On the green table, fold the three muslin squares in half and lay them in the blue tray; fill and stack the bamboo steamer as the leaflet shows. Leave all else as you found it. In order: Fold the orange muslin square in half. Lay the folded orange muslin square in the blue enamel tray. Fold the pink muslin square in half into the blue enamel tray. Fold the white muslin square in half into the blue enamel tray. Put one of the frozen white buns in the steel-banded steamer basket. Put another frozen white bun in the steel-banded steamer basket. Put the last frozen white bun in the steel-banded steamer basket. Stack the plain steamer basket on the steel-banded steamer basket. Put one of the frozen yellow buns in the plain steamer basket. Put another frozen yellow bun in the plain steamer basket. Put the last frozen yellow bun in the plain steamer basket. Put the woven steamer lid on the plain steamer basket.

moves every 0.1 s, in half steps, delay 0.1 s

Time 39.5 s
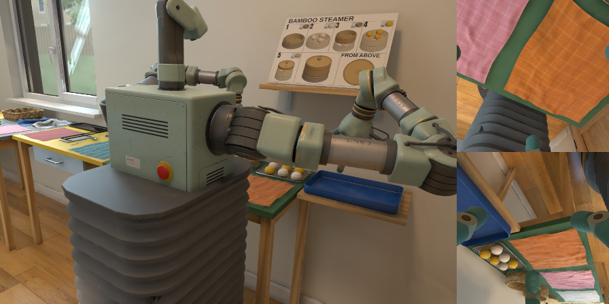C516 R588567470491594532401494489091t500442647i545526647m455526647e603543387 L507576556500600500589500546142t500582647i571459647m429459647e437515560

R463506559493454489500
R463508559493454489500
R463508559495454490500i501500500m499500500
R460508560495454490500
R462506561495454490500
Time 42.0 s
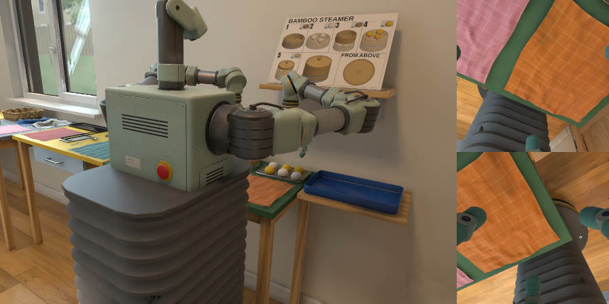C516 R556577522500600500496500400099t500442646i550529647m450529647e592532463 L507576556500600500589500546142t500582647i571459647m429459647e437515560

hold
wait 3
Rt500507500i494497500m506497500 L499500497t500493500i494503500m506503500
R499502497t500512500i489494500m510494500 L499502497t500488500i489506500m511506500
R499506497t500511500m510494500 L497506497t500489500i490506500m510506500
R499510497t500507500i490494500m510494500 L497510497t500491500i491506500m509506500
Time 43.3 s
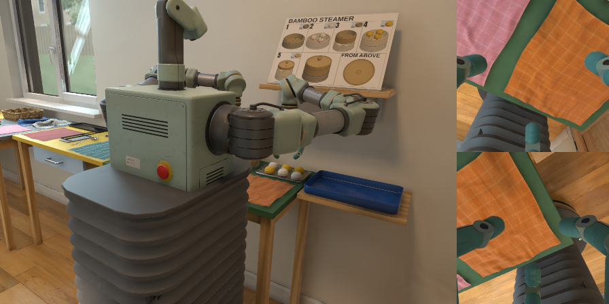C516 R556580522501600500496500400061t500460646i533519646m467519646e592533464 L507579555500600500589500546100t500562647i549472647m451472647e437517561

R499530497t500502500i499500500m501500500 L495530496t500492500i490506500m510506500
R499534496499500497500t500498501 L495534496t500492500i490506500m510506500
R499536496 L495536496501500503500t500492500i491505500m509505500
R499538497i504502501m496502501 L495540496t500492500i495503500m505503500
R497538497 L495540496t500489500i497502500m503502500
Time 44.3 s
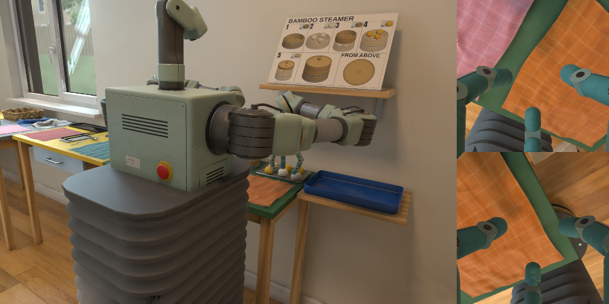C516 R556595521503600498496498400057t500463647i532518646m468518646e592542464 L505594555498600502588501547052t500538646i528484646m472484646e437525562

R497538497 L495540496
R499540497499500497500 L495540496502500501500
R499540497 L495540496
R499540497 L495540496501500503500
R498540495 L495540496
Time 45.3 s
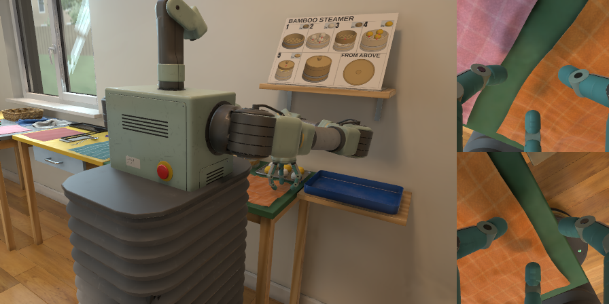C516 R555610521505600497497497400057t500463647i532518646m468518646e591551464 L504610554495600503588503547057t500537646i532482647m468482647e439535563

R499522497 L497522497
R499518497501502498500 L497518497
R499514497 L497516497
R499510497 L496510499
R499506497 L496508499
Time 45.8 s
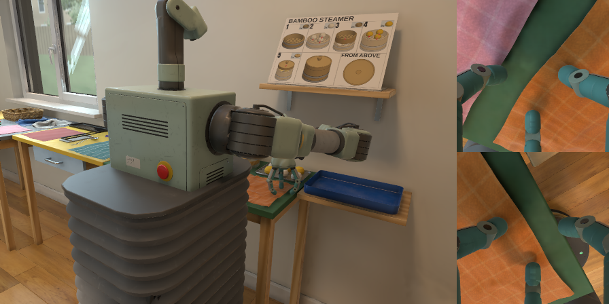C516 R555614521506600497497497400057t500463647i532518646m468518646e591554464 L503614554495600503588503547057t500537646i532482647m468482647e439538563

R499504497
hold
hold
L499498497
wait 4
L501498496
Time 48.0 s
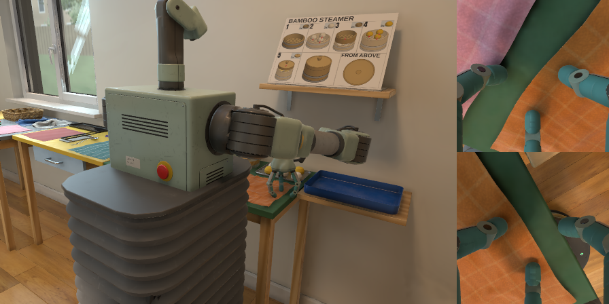C516 R555617520506600497496497400057t500463647i532518646m469518646e590555464 L504617553495600503588503547057t500537646i532482647m469481646e440539563

hold
Rt500504500i497498500m503498500 L499500497502500501500t500497500i496502500m503503500
R496498499t500512500i490494500m510494500 L501500498t500489500i490506500m510506500
Rt500512500 L501500496t500489500i489506500
R496498501t500510500i490495500m510494500 Lt500489500i491505500m501501500
Rt500511496i486492494m514492494 L503500499t500489496i485509494m515510494
R495498502t500522489i473485484m526484484 L503500499t500479490i473516483m529519484
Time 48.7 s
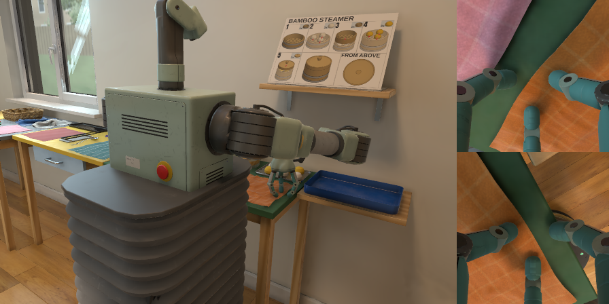C516 R555617520506600497497497400035t500476647i522513646m478513647e590556464 L504617553494600503588504547038t500525646i522487647m474484647e440539563

Rt500524487i471483480m529483480 Lt500475485i468519476m536522476
R496498501t500513494i485491491m515491491 L502498494t500484492i481511487m522513487
R496498501t500486507i514509509m487509509 L502496494t500513508i515490510m488491509
hold
R496498501 L501498496t500511505
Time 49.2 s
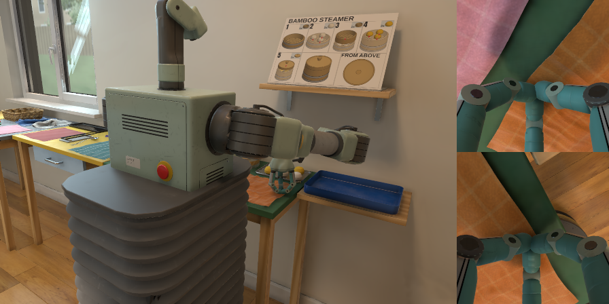C516 R555617521506600497497497400001t500490642i507503640m493503640e590556464 L504617553494600504588503547000t500511642i505498639m493497640e441540563

R496498499 L501498498t500505501
hold
Lt500504500
L499498497m498499501
Rt500497500i503502500m496503500 Lt500506501i503499500m496498501
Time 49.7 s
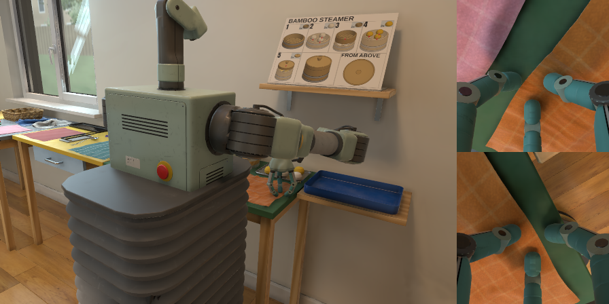C516 R554617521506600497496497400027t500478646i519511646m482510646e589556465 L505617552494600504588503547026t500521646i519489647m482489646e441540562

Rt500489500i510506500m487508500 Lt500515501i510494500m487493501
R501496498t500485500i513508500m481511500 L498496499t500522500i514492500m480489500
R501494498499500497500t500487500m481511500 L498496499501500503500t500521500m479489500
Rm485509500 L497494501t500514499m483491499
R498494499t500498500 Lt500504500i499500500m492496500
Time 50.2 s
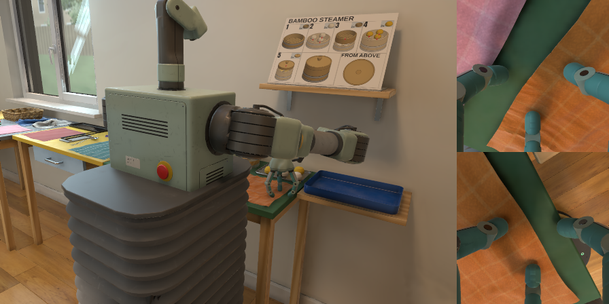C516 R554617521507600496496497400061t500463646i531518646m464521646e590556465 L505617553494600504588503547065t500545646i532482647m465480646e441539563

R498494499499500497500m503498500 L498494499501500503500t500491500i490506498m510506499
R499492497499500497500m507496500 L500492500503500503500t500478496i477513491m528516493
R499492497497500497500 L499492502t500497501i503498500m503501501
R501492496 L497492503t500501501m496497502
R501494496 L495494502501500503500i514492504m490494503
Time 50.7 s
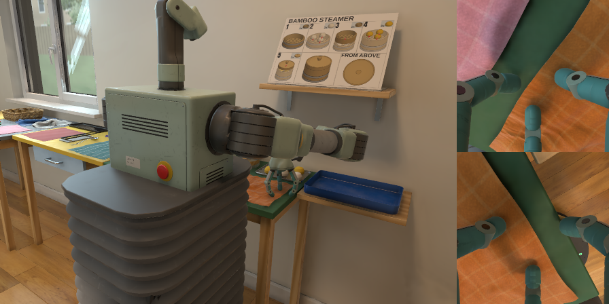C516 R554616521508600495496495400061t500462646i533519646m465520646e589554466 L505616553492600505588505547045t500535645i523487644m474485645e443538562

R504496495 L493496502
R504500495 L493498502
R504502495 L496502501
R501504496 L496504501
R501506498 L498506499
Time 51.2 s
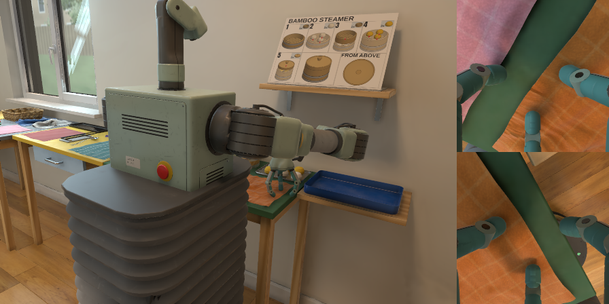C516 R555616521509599495496495400061t500462646i533519646m466520646e589554466 L504616554491599506588505547059t500538646i532481647m467481646e442538562

R498506499 L498506499
R498506499 L498506499
Rm499500501 L498506499
Rt500503500i495497499m504497500
R501504498t500507499i491494498m508495499 Lt500501501
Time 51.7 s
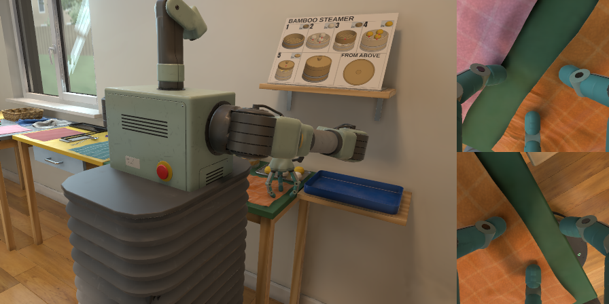C516 R555617521508600495496495400060t500462646i533519646m466520646e589555465 L504617554491599506588505547059t500537646i532481647m467481646e442538562

Ri491495498
Ri495497499
Ri499499500m504497500 Lm500501501
Ri501500501
Rt500502500i500500501 Lt500498501i498501500m501502501
R500502500t500510497i489494496m514491496 L499506497t500495500i496503500m504503500
Rt500521492i475486487m527484488
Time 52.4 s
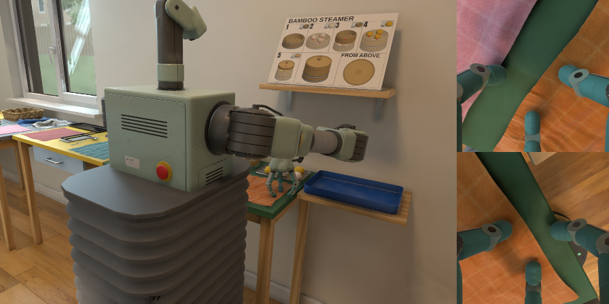C516 R555617520508600495497495400046t500469645i525514645m471517645e589555465 L504617554492600505588505547059t500537647i532481647m467481647e442538562

R497502501t500528487i468482479m535479479 L499508496t500494500i496503500
Rt500522490i475486483m526485483 L499506496t500494500i496502500
R494498500t500486509i515509512m486509511 L500506494t500499500i496502500m504504500
R494498500t500488509i511508512m490508511 Li496502500m504504500
R494498500t500494506i509506509m492506508 L499506491i496502500
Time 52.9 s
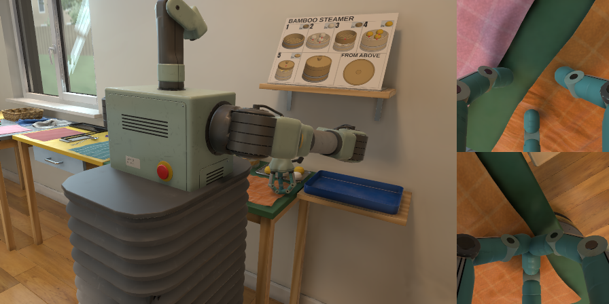C516 R555618521509599495496495400000t500489640i506502638m493503638e589555466 L504617554492599506588504548050t500533647i526485647m470481647e442538562

Rt500507503i500501503m499501503 L500506494i496502500m504503500
R496502501t500476506i496498500m501500502 L502506494i496502500m504503500
R494504500t500451501i495498500m502498501 L502506494i496502500m504504500
Ri495497500m503498500 L502506494i496502500
R496506505i496497500m504497500 L504506495i496503500m504504500
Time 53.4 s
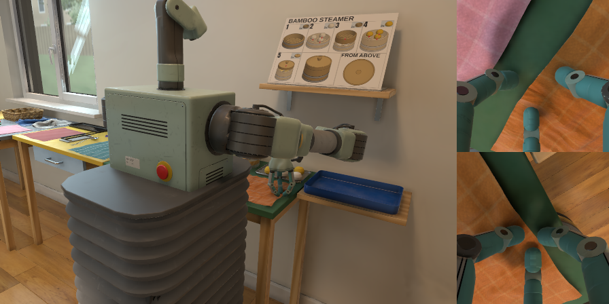C516 R554617521509599495496495400019t500476647i511507647m487508646e589555466 L505617553491599506588505548043t500534647i520488647m474483647e443539562

Ri495497500m504498500 Li496503500m504504500
R496508505i495497500m504498500 L503506497i496503500m504504500
Ri495497500m504498500 L503506497i495502500m504505500
Ri495497500m504497500 Li495502500m504505500
Ri494497499m505497500 Lt500501500i495502500m504505500
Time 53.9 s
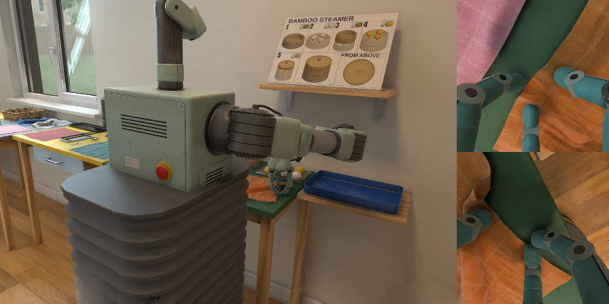C516 R553617521509600496496496400030t500446647i506503648m492505647e588555466 L505617553491599506588505548035t500533647i514492647m478484647e444539562

Rm506497499 Li495503500m504506500
R500498500500500500500m507497499 L500498500500500500500i495503500m505506499
Rt500511500i486493492m511494493 Li495503499
Rt500527497i472486478m524486480 Li495503499m505505499
Rt500538493i461481462m535480465 L498498499i495503500m504503500
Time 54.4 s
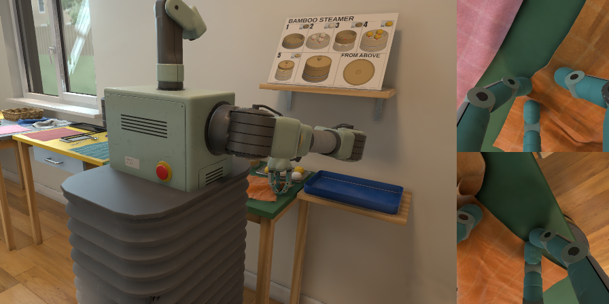C516 R553617521509600496496496400032t500440647i506500649m494503648e588555466 L505617553491599505588505547025t500532646i507496647m483489647e444539562

Rt500533491i462484462m539483464 Lm504503500
Rt500522492i464491466m539486466 Li496503500m504503500
Rt500511496i496506502m516490484 Lm505503500
Rt500491508i530524535m477510520 Lm505503499
Rt500491509i534526536m472512521 Li497501499m506503499
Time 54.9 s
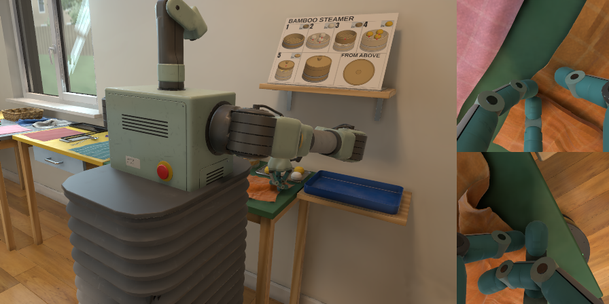C516 R553617521509600496496496400037t500485638i469476611m524490626e589555466 L505617553491599505588505548018t500533646i503499647m487493647e444538562

Rt500479509 Lm507503499
Rt500452501 Lt500497499i494501497m506502497
Rt500454500i505507506m500494500 Lt500484495i479510485m520510487
Lt500474489i467516470m531517474
Rt500486498 Lt500473486i462518462m537519466
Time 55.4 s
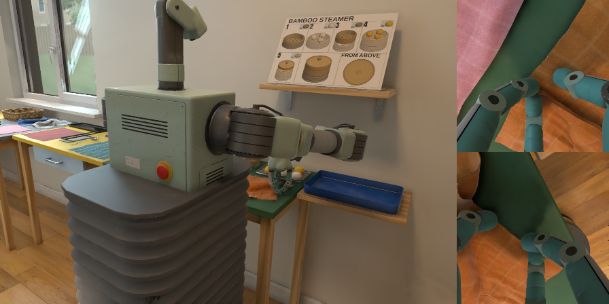C516 R553616521509600496496497400031t500442649i501496644m496507649e589555466 L505617552491599505588505548013t500528645i503502647m489497647e444538562

Rt500498499 Lt500507505i498493501m502494501
Rt500506499 Lt500507506
Rt500511499
Rt500512500 Lt500499502
Rt500511500 Lt500496500
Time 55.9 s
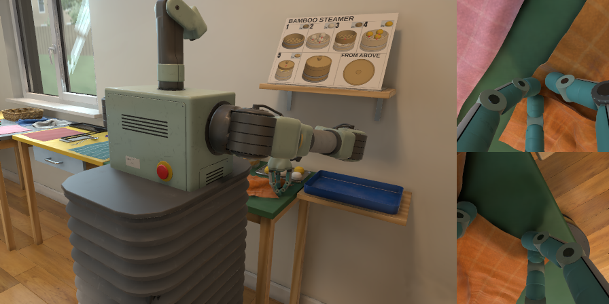C516 R553617521509600496496496400035t500435647i501495646m496506649e589555466 L505617553491599505588505548010t500523646i504502647m488496647e444538562

Rt500509500 Lt500495500
Rt500507500i503507501m500495497 Lt500494500
Rt500505500 Lt500495500
Rt500505500 Lt500495500
Rt500505500m501495498 Lt500495500
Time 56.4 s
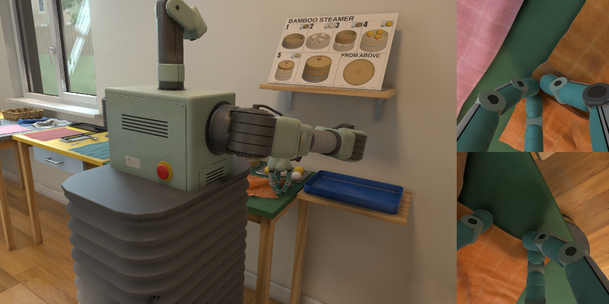C516 R553617521509600496496496400026t500449647i502496645m496507648e589555466 L505617553491599505588505548006t500516647i504501647m488495647e444538562

Rt500505500 Lt500495500
Rt500505500 Lt500494499
Rt500505500 Lt500493499
Rt500505500 Lt500493499
Rt500505500i499503500m501496499 Lt500493499m502501499
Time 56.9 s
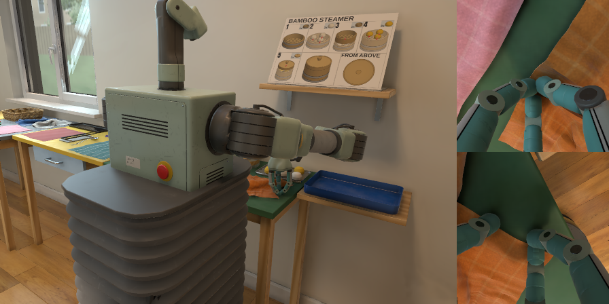C516 R553617521509600496496496400022t500456647i505499646m495507648e589555466 L506617553491599505588505548003t500511648i504499648m488494648e444538562

Rt500505500 Lt500492499
Rt500505500 Lt500492499
Rt500505500 Lt500492497i494504497m506503498
Rt500505500 Lt500482489i479514485m521512487
Rt500505500 Lt500472480i467521470m533519474
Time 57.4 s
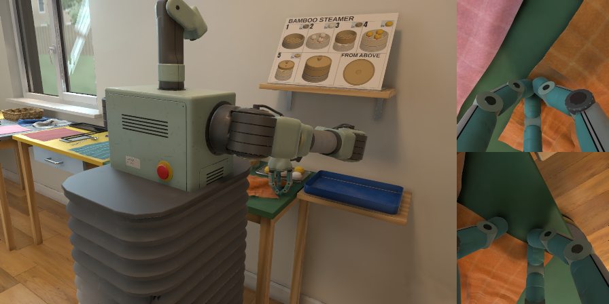C516 R553617521509600496496496400017t500464647i506499646m495507648e589555466 L506616553491599506588505548002t500507649i504496649m488493648e444538562

Rt500505500 Lt500468475i462524460m538522465
Rt500505500
Rt500505500 Lt500469476
Rt500505500
Rt500506500
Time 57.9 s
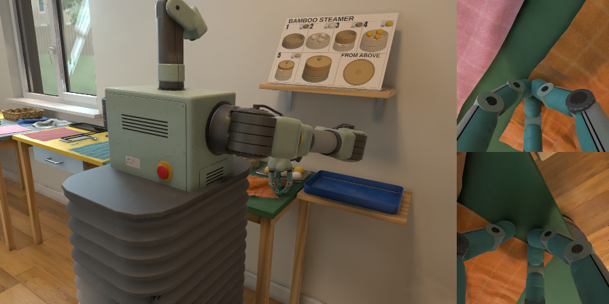C516 R553617521509600496496496400012t500472647i506499646m495506648e589555466 L505617553491599505588505548000t500505647i503496648m489494647e444538562

Rt500506500
Rt500506500
Rt500506500
Rt500506500
Rt500506500
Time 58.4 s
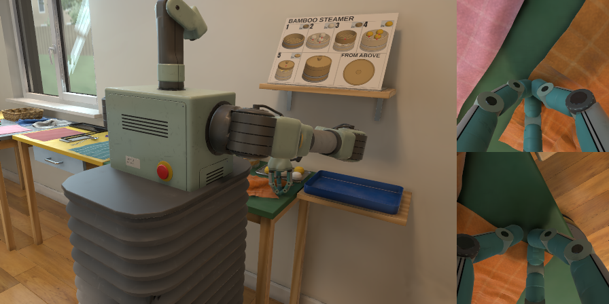C516 R553617521509600496496496400006t500481647i506499646m495506648e589555466 L505617553491599505588505548000t500505647i503496648m489494647e444538562

Rt500506500
Rt500506500
Rt500506500
Rt500507500
Rt500507499i498501500m500496499
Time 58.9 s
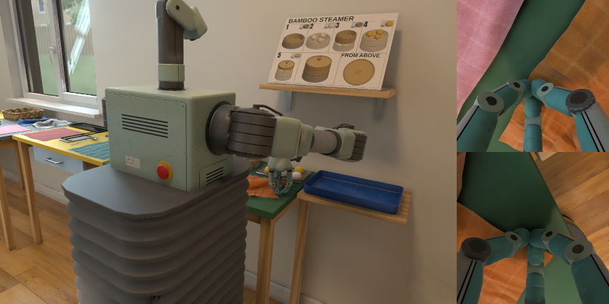C516 R553617521509600496496496400001t500489648i506501647m495507648e589555466 L505617553491599505588505548000t500505647i503496648m489494647e444538562

Rt500508496i490496495m508491494
Rt500518489i478488484m521485483
R499494497t500528479i465480467m535478466 L499494497
R498488499t500530477i463480463m538478462 L499488497
R498482499t500529478i463480464m537478464 L498482499
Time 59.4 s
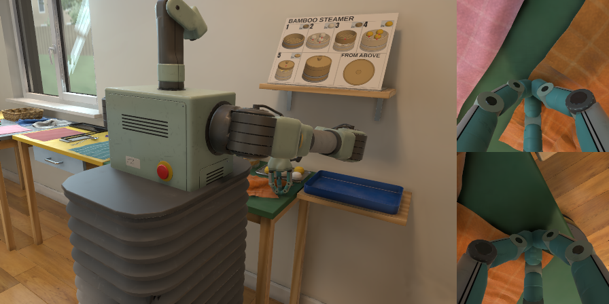C516 R553617521509600496496496400000t500494646i506502647m496503647e589555466 L505617553491599505588505548000t500505647i503496648m489494647e444538562

R498476499i464480464m535479464 L498476499
R499474497 L498474499
R499472497 L499472497
R501472498t500524482i468483470m530481470 L499472497
R501474498t500518487i474487479m523485479 L499474497
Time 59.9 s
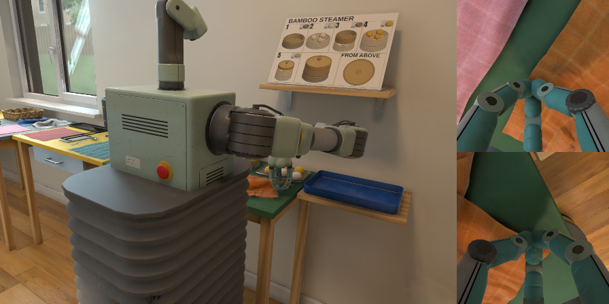C516 R553613521509600496496496400000t500494646i506502647m496503647e589552467 L505613553491599505588505548000t500505647i503496648m489494647e444536562

R501478498t500512492i482491487m516489487 L499478497
R499482497t500506496i490496494m508494494 L500484500
Rt500502498i496499497m502497497 L500488500
Rt500502498
L499496497
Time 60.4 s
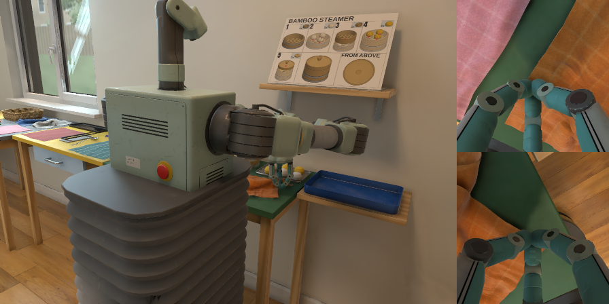C516 R553610521509600496496496400000t500491646i507502647m494503647e589550467 L505609553491599505588505548000t500505647i503496648m489494647e443534562

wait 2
Ri496499498
Rm503497498
R500496500t500493502i505504502m494502502
R500492500t500470504i528517505m471516505
R500486500t500453502i545527502m453527502
R503480499t500456498i542525498m458525498
R503472499t500473496m473516495
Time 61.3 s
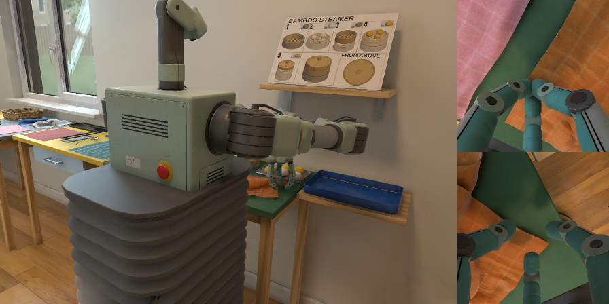C516 R554609522509600496496496400054t500463650i530516651m470516651e589549467 L505609553491599505588505548000t500505647i503496648m489494647e443534562

R504468499m489507496
R506464502503500499500
R509466505505500498500
R510468508507500498500
R513470511510500497500t500501500i499500500m501500500
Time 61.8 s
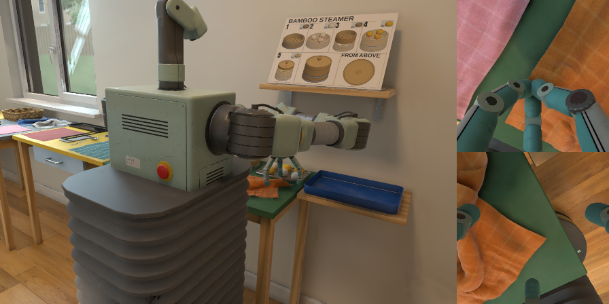C516 R555604522509600497496497400112t500436646i556532647m444531646e590546467 L505609553491599505588505548000t500505647i503496648m489494647e443534562

R513474513512498496500
R513478513514498496500
R511482512514498496500
R511484512514500496500
R510486514514500496500
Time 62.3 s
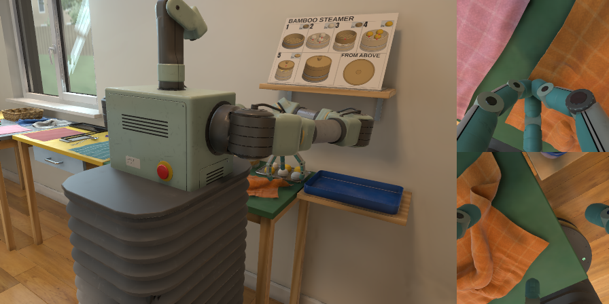C516 R557599525511599504497505400111t500437646i555532647m445532646e591543465 L505609553491599505588505548000t500505647i503496648m489494647e443534562

R510488514512500496500
R511488512512500496500
R511488512512498496500
R511488512514498496500
R511488512514498496500
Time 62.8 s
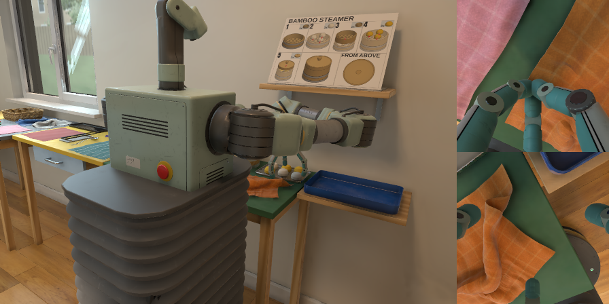C516 R560597528514598513497513401111t500437646i555532647m445532646e592543463 L505609553491599505588505548000t500505647i503496648m489494647e443534562

R511488512514500496500
R510488514514500496500
R508488513512500496500
R508488513512500496500
R509490511512500496500
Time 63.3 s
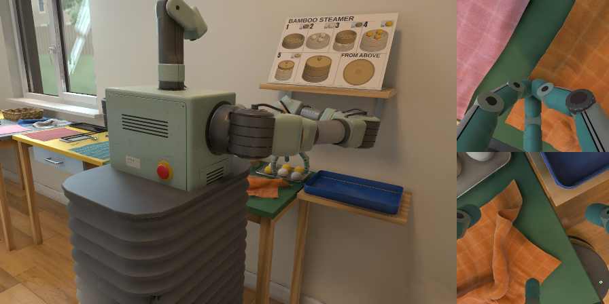C516 R562595531516596521498522402111t500437646i555532647m445532646e594543461 L505609553491599505588505548000t500505647i503496648m489494647e443534562

R509490510512500496500
R506492506
R504492506507500498500
hold
R501496503
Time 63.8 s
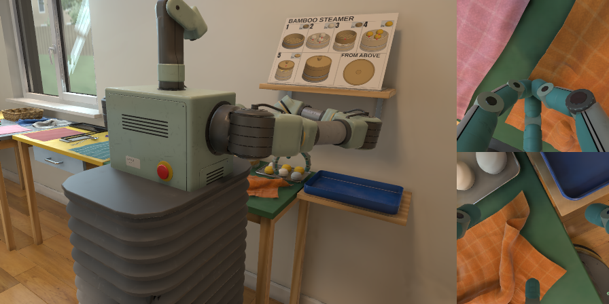C516 R564594533518594528499529404111t500437646i555532647m445532646e594543460 L505609553491599505588505548000t500505647i503496648m489494647e443534562

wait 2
R499498497
hold
Rt500502501i498499500m503499501
R497498497t500510501i491495500m510494501
R495500496500498500500t500511500i490494500m511494500
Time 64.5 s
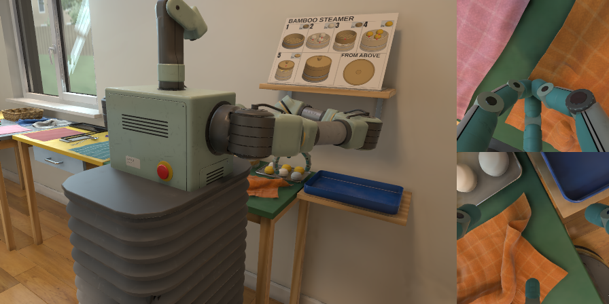C516 R564594534518594529499529404110t500437646i555532647m445531646e594544460 L505609553491599505588505548000t500505647i503496648m489494647e443534562

R493502496498498499500i490494500m510495500
R491504495497496501500t500505500i490494500m510495500
R489506494496496501500t500504500i490494500m510494500
R488508492495496502500t500505500i490494500m510494500
R486510491495496502500t500508500i489494500m510494500
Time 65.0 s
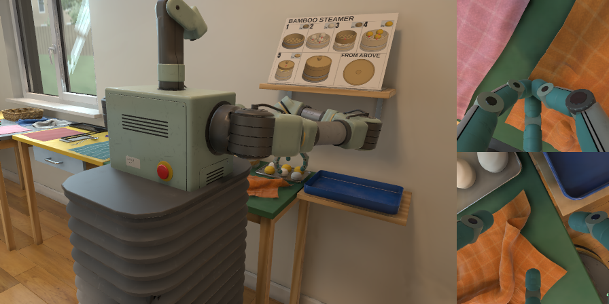C516 R563595533517594528500528404078t500450647i540523647m461523647e594544460 L505609553491599505588505548000t500505647i503496648m489494647e443534562

R485512488492496504500t500512500i489494500m511494500
R483514488492494504500t500512500i489494500m511493500
R479514487490494505500t500512500i490494500m510494500
R477518486490494505500t500512500i495497500m505497500
R475520485489494507500t500507500i497499499m503498499
